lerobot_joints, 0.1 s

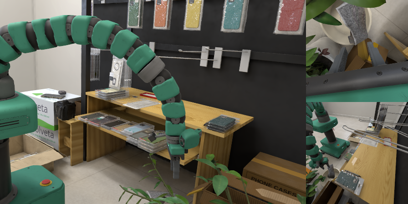R joints 35 25 13 14 -7 14 -10, 453 -525 389, 6 -6 -100, 72 70 0, 47. Torso joints 11. Camera -264 -962 854, 76 60 -24, 63 -77 8
{"j1.pos": 35.5, "j2.pos": 25.3, "j3.pos": 12.6, "j4.pos": 13.8, "j5.pos": -6.9, "j6.pos": 14.4, "j7.pos": -9.6, "grip.pos": 43, "t1.pos": 11.0}

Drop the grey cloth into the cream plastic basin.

{"j1.pos": 35.5, "j2.pos": 25.3, "j3.pos": 12.6, "j4.pos": 13.8, "j5.pos": -6.9, "j6.pos": 14.4, "j7.pos": -9.6, "grip.pos": 54, "t1.pos": 11.0}
